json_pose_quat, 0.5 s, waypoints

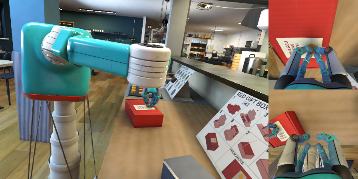R 396 -207 951, 7 10 -99, -90 -41 -11, 28, tips 0 -21 123, 20 0 123, 0 21 123, -20 0 123. L 470 -1 849, 2 -13 -99, 71 70 -8, 11, tips 0 12 123, 12 0 123, 0 -12 124, -11 0 123. Base. Camera 149 -870 1180, 23 94 -26, 97 -22 10
{"right": {"position": [0.396, -0.207, 0.951], "rotation": [0.064, -0.841, 0.538, -0.003], "gripper": 0.028, "thumb": [0.000, -0.021, 0.123], "index": [0.020, 0.000, 0.123], "middle": [0.000, 0.021, 0.123], "ring": [-0.020, 0.000, 0.123]}, "left": {"position": [0.470, -0.001, 0.849], "rotation": [0.032, 0.381, 0.922, -0.056], "gripper": 0.011, "thumb": [0.000, 0.012, 0.123], "index": [0.012, 0.000, 0.123], "middle": [0.000, -0.012, 0.124], "ring": [-0.011, 0.000, 0.123]}, "base": [0.000, 0.000, 0.000]}

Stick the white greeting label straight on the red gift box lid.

{"right": {"position": [0.397, -0.207, 0.950], "ring": [-0.021, 0.000, 0.123]}, "left": {"position": [0.449, 0.001, 0.856], "rotation": [0.029, 0.381, 0.923, -0.056], "gripper": 0.018, "thumb": [0.000, 0.018, 0.126], "index": [0.017, 0.000, 0.125]}}
